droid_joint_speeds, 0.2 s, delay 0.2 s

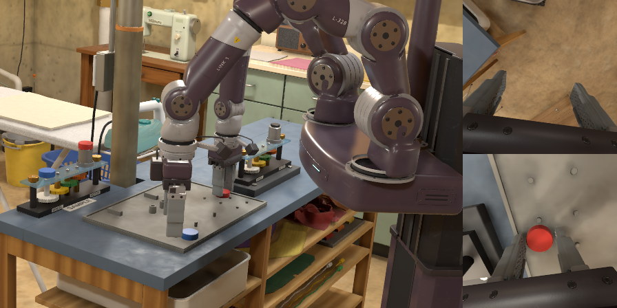R joints 47 32 48 95 2 5 -11, 268 -407 29, 0 1 -100, 61 79 0, 44. L joints 1 16 42 86 0 36 -1, 445 193 180, 0 0 -100, 0 100 0, 94. Torso joints 821. Base. Camera 551 1513 712, -15 -95 -29, -99 13 8

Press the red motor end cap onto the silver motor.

[0.01, 0.01, -0.01, -0.01, -0.03, 0.02, 0.02, 0.95, 0.00, 0.00, 0.00, 0.00, 0.00, 0.00, 0.00, 0.00, 0.000, 0.000, 0.000, 0.00]
